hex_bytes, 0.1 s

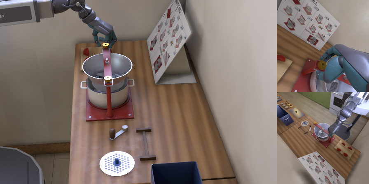R -150 942 1690, -2 100 0, 100 2 -6, 36, tips 15 22 122, 24 73 123, 6 73 123, -9 31 78, -18 32 69. Base. Camera 1142, 0 58 81, 100 0 0

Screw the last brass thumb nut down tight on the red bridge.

7F88027FF8007F554C9C8800800800800800800800800800800800800800800800800800800
